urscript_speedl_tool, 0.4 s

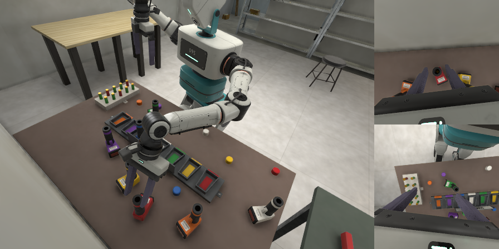R -175 424 895, 0 100 0, 63 0 -78, 128. L -108 585 251, -22 91 -36, -85 0 53, 56. Base. Camera 747, 7 70 71, 100 -9 0

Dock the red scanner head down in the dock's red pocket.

speedl(in_tool([0.000, 0.000, 0.000, 0.00, 0.00, 0.00]), a=5) # right
rq_move(0) # right
speedl(in_tool([-0.040, -0.002, 0.090, 0.00, 0.00, 0.00]), a=5) # left
rq_move(143) # left
set_base([0.000, 0.000, 0.000])
